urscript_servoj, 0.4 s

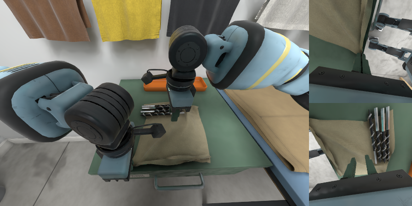R joints 134 24 -82 106 100 -99 -10, 466 -65 876, 0 -1 -100, 100 6 0, 28. L joints 134 27 -87 133 103 -88 16, 324 72 827, -8 -2 -100, -100 -1 8, 2. Torso joints 252. Base. Head 0 45. Camera 242 0 1154, 71 0 -71, 0 -100 0
servoj([2.3375, 0.4223, -1.4328, 1.8571, 1.7428, -1.7276, -0.1705]) # right
rq_move(190) # right
servoj([2.3328, 0.4773, -1.5214, 2.3222, 1.8030, -1.5346, 0.2876]) # left
rq_move(250) # left
set_torso([0.252])
set_base([0.000, 0.000, 0.0000])
set_head([-0.0017, 0.7855])

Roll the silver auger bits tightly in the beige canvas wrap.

servoj([2.3274, 0.3268, -1.4398, 1.6798, 1.7040, -1.7250, -0.2598]) # right
rq_move(183) # right
rq_move(255) # left
set_head([-0.0032, 0.7828])
